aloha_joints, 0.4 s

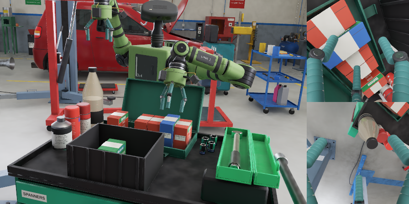R joints 152 -3 -125 57 -21 103 -133, 413 13 1278, 0 0 -100, 0 100 0, 102. L joints -14 89 40 135 84 -100 -22, 378 381 1058, 38 18 -91, 81 40 42, 75. Torso joints 703. Camera 1237 1083 1396, -71 -65 -27, -68 73 4
[-0.243, 1.556, 0.692, 2.362, 1.466, -1.742, -0.383, 0.73, 2.657, -0.054, -2.186, 0.993, -0.370, 1.798, -2.322, 1.00, 0.703]

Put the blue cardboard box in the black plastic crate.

[-0.258, 1.541, 0.674, 2.379, 1.431, -1.732, -0.378, 0.73, 2.658, -0.054, -2.186, 0.993, -0.370, 1.798, -2.322, 1.00, 0.703]
